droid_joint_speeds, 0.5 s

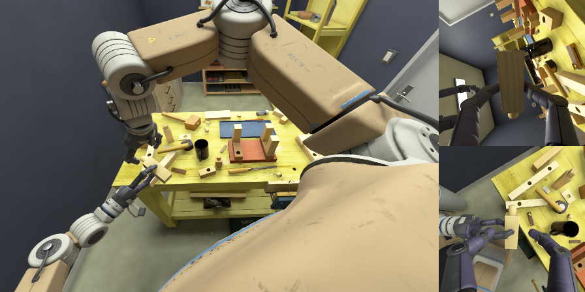R joints 112 6 -106 91 -68 2 -111, 464 -64 1197, 33 11 -94, 31 -95 0, 59, tips 0 -38 146, 0 38 147. L joints 28 4 -25 59 -51 16 -17, 463 -57 1101, 31 -95 0, 33 11 -94, 31, tips 0 24 145, 0 -23 146. Torso joints 705. Base. Head -40 48. Camera 75 -52 1573, 51 -43 -74, -64 -77 0

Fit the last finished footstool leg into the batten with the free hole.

[0.00, -0.01, 0.00, 0.00, -0.01, 0.00, 0.01, 0.53, 0.000, 0.000, 0.000, 0.000, 0.000, 0.000, -0.02, -0.19, 0.46, -0.17, -0.34, -0.27, 1.43, 0.87, 0.000, 0.000, 0.000, 0.000, 0.000, 0.000, 0.000, 0.000, 0.000, 0.000, 0.00, 0.00]
